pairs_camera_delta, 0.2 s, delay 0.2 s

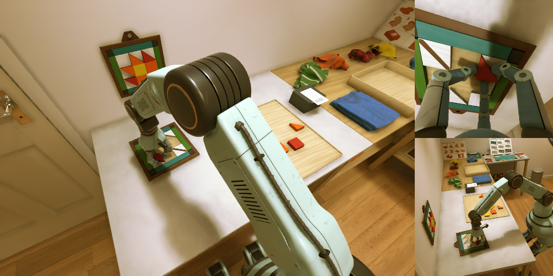R -199 72 761, 0 65 76, -94 25 -22, 32, tips 0 -24 146, 21 12 147, -20 13 145. Base. Camera 664, 0 -64 -77

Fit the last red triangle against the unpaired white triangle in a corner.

position x=+5 y=-13 z=-15 grip=+4 thumb thumb_x=+0 thumb_y=-2 thumb_z=+1 index index_x=+1 index_y=+1 index_z=+0 middle middle_x=-2 middle_y=+1 middle_z=+1 | base forward=+0 left=+0 turn_left=+0.0
